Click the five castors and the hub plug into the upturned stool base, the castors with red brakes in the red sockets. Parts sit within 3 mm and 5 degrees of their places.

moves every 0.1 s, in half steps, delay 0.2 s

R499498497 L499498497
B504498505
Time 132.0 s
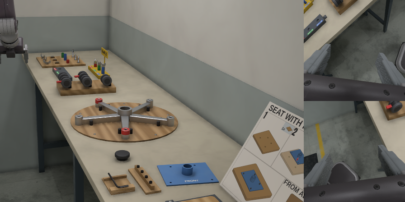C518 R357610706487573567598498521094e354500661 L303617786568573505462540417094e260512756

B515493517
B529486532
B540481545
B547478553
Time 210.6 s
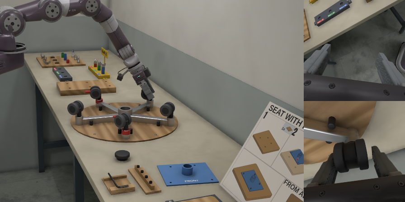C518 R501652737553585498503501600070e431550716 L301618807564573522485540410094e268512766

R494474498501500498508
R491450496
R492432484500504500500
R495426464500508500500
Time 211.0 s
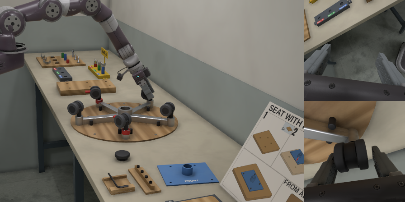C518 R501648737553585498502500600078e430545716 L302618807564574522485540410094e268512766

R506442431500510500500
R517466405499514502500
R518484393499518502500
R512492390500520500500
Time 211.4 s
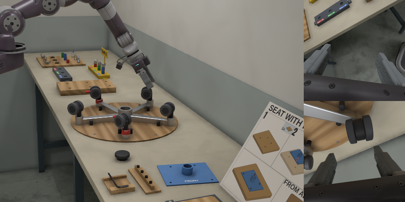C518 R501635727553585495509500600078e429534708 L301618807564573522485540410094e268512766

R506496388500522500500
R500498388500524500500
R495502390500526500500
R490506390499526502500
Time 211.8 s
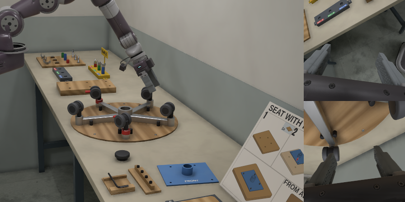C518 R504634702551585488524500597078e432531696 L301618807564573522485540410094e268512766

R485506393499526502500
R480508390500528500500
R475510393500528500500
R472510394500526500500
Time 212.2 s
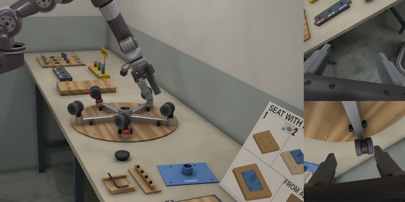C518 R501636675546586477545500589078e434531685 L301618807564573522485540410094e268512766

R467512394500526500500
R464514397500526500500
R460516397499526502500
R457518398499526502500
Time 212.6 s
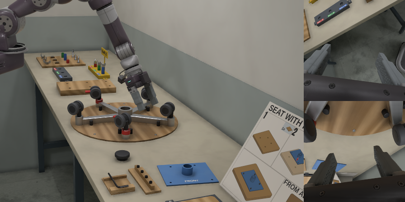C518 R495640652541586469562499579078e433532673 L301618807564573522485540410094e268512767

R454518401500524500500
R451520402500524500500
R451522407499522502500
R450526411499518502500
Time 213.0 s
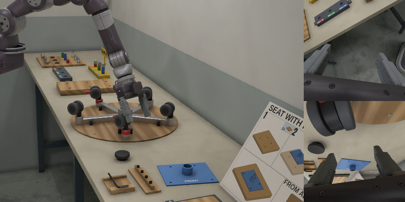C518 R486644632535586463574499567078e432535660 L301618807564573522485540410094e268512767

R457530420498514499500
R462532433498512499500
R476530452500510500500
R489526469500506500500
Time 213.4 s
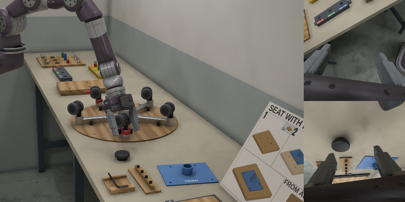C518 R476651612529586458583500556078e429540649 L301618807564573522485540410094e268512767

R497514486
hold
hold
hold
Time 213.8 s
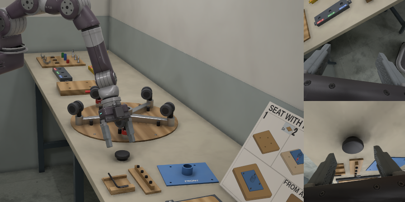C518 R474655607527586458584500554078e429544646 L301618807564573522485540410094e268512766

hold
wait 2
R499498502
hold
hold
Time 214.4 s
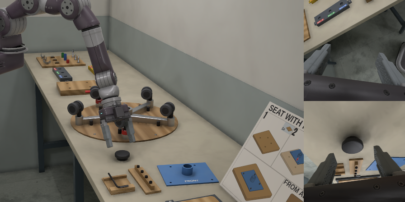C518 R475655608528586458584500554078e429544646 L301618807564573522485540410094e268512767

hold
R502508486
R505520472
R509526473
R508526480
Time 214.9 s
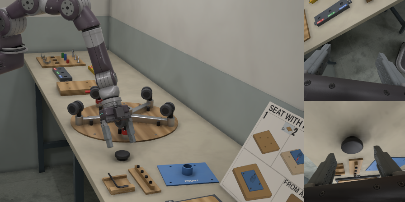C518 R475657606527586458584500554078e429547644 L301618807564573522485540410094e268512767

R504514491
hold
hold
hold
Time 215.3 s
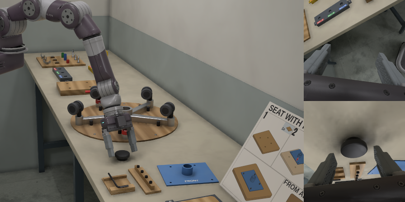C518 R477661602527586458584500554078e430551643 L301618807564574522485540410094e268512766

R498498499
R498498499500500500460
R498498499500500500460
R497498501500500500460
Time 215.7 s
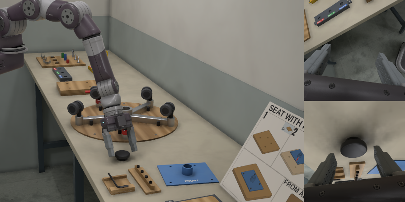C518 R476661602527586458584500554066e430551643 L301618807564573522485540410094e268512767

R497498501500500500490
R497498501500500500490
R498498499500500500490
hold
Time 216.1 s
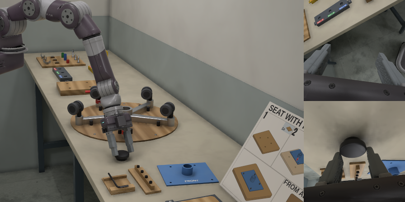C518 R476661602527586458584500554050e430551643 L301618807564573522485540410094e268512767

hold
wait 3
R500478504
R507456509500498500500
R524442527500492500500
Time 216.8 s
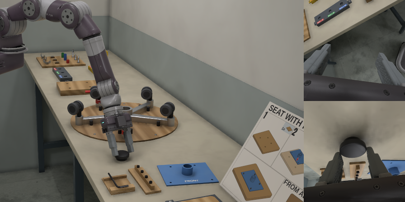C518 R476661602527586458584500554050e430550643 L301618807564573522485540410094e268512767

R538440550500488500500
R545446570500486500500
R545456581500482500500
R539460589500478500500
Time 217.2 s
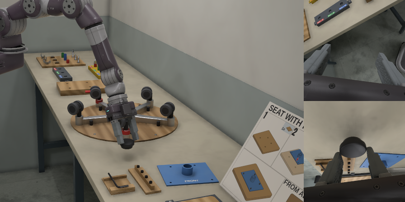C518 R484648612531586460580500561050e432540650 L301618807564573522485540410094e268512766

R532466597500478500500
R521472601502476501500
R512476604502476501500
R502480602500476500500
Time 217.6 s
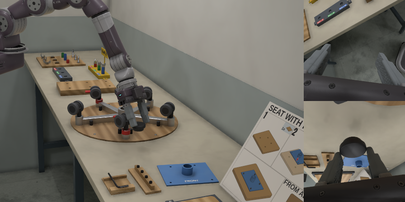C518 R492640634537586465568501573050e433533662 L301618807564574522485540410094e268512766

R495484604500474500500
R486486604502474501500
R479488606502476501500
R471494603502476501500
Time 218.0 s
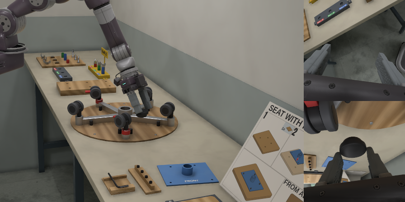C518 R492637657542586472553501585050e431528675 L301618807564574522485540410094e268512766

R464498600502478501500
R459504596502480501500
R454510592500480500500
R454516581500484500500
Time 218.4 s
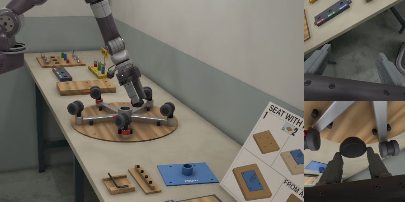C518 R485636680546586480538501592050e427525687 L301618807564574522485540410094e268512766

R459524563502488501500
R471530540502490501500
R484528519
R493516508
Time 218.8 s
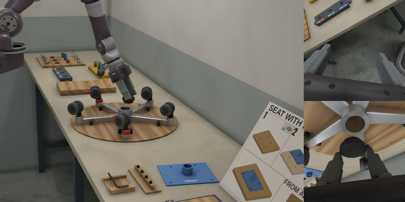C518 R478641694548586485529501596050e424528696 L301618807564574522485540410094e268512766

R497504501
hold
hold
hold
